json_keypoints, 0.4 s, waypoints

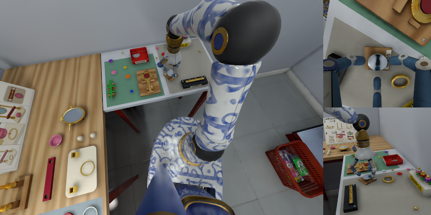R 465 162 38, -1 -1 -100, 93 36 -1, 56, tips 0 -36 137, 31 18 137, -31 18 137. Camera -2 159 579, 39 5 -92, 13 -99 0
{"arm": {"points": [465.7, 163.4, 158.0, 429.4, 148.3, 38.5, 500.0, 175.3, 37.5], "thumb": [0.0, -35.6, 137.1], "index": [31.1, 17.9, 136.9], "middle": [-30.9, 18.3, 137.1]}}

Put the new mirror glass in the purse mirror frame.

{"arm": {"points": [465.5, 163.0, 139.1, 429.4, 147.9, 19.5, 499.9, 174.9, 18.7], "index": [31.4, 18.0, 137.0], "middle": [-31.1, 18.7, 137.4]}}
